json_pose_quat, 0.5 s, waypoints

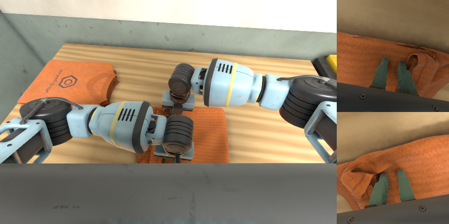R 481 -30 23, 1 6 -100, -10 -99 -6, 19. L 305 -9 22, 1 7 -100, 11 99 7, 19. Base. Head 0 57. Camera 144 0 570, 54 0 -84, 0 -100 0
{"right": {"position": [0.481, -0.030, 0.023], "rotation": [0.029, -0.998, 0.052, -0.002], "gripper": 0.019}, "left": {"position": [0.305, -0.009, 0.022], "rotation": [0.005, 0.056, 0.998, 0.036], "gripper": 0.019}, "base": [0.000, 0.000, 0.000], "head": [-0.001, 0.999]}

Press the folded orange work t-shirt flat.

{"right": {"position": [0.483, -0.021, 0.022], "rotation": [0.037, -0.998, 0.051, -0.003], "gripper": 0.041}, "left": {"position": [0.306, 0.000, 0.021], "rotation": [0.005, 0.057, 0.997, 0.043], "gripper": 0.042}}
